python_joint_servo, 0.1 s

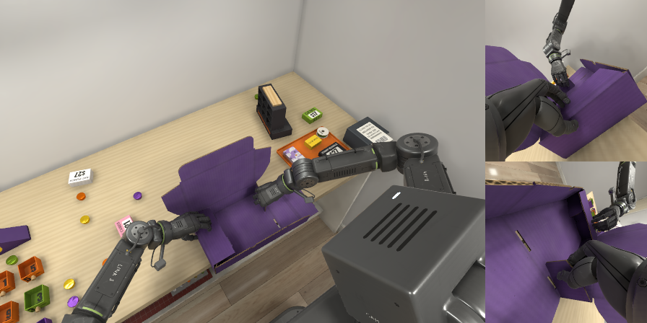R joints 73 56 -98 115 70 -30 -36, 473 -119 35, 43 0 -90, 0 100 1, 0, tips 15 35 104, 18 44 106, 5 42 105, -9 41 100, -23 39 92. L joints 70 53 -90 95 -42 47 99, 469 112 72, -1 -38 -93, 4 93 -38, 33, tips 13 -19 104, 18 -64 106, 3 -65 105, -10 -60 102, -23 -61 92. Torso joints 738. Base. Camera 102 183 865, 53 -32 -79, -54 -84 -2
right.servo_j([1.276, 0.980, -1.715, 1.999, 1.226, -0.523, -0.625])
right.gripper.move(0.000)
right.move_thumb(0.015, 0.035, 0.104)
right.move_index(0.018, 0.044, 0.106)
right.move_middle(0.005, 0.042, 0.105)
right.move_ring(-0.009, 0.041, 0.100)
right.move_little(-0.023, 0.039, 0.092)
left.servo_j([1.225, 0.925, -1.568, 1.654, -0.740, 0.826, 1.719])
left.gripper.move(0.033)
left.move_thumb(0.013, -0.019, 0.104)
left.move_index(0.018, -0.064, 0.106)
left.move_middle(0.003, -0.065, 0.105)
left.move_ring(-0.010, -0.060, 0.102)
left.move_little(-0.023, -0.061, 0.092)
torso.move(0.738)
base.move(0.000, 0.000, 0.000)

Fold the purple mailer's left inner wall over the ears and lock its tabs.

right.servo_j([1.265, 0.968, -1.725, 1.967, 1.242, -0.511, -0.647])
right.move_thumb(0.020, 0.073, 0.076)
right.move_index(0.015, 0.020, 0.092)
right.move_middle(0.004, 0.030, 0.098)
right.move_ring(-0.009, 0.039, 0.099)
right.move_little(-0.022, 0.038, 0.091)
left.servo_j([1.338, 0.875, -1.697, 1.671, -0.929, 0.799, 1.913])
left.gripper.move(0.017)
left.move_thumb(0.014, -0.035, 0.100)
left.move_index(0.018, -0.052, 0.103)
left.move_middle(0.003, -0.058, 0.104)
left.move_ring(-0.010, -0.058, 0.102)
torso.move(0.737)
